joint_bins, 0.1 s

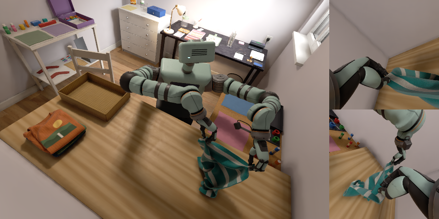R joints 126 47 -76 85 119 -66 28, 561 52 236, 19 6 -98, 49 86 15, 1, tips 12 35 103, 13 50 105, 3 49 104. L joints 112 66 -67 86 95 -92 84, 670 218 236, 23 -3 -97, -96 -16 -22, 0, tips 13 -36 103, 17 -50 105, 4 -48 104. Torso joints 164. Base. Camera 912 -186 794, -66 8 -75, -2 99 12

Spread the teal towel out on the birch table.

128 132 131 126 132 123 119 0 128 128 128 128 128 128 128 128 128 134 126 126 131 129 119 144 0 128 128 128 128 128 128 128 128 128 128 128 128 128
